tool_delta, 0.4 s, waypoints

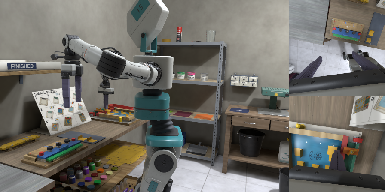R -305 405 1915, 0 100 0, -91 0 41, 0. L -311 196 1036, 0 100 0, 7 0 100, 128. Base. Camera 1275, 0 15 99, 100 -3 0

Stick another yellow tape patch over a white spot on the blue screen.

R502500504500499500500 L500500500 B500500500
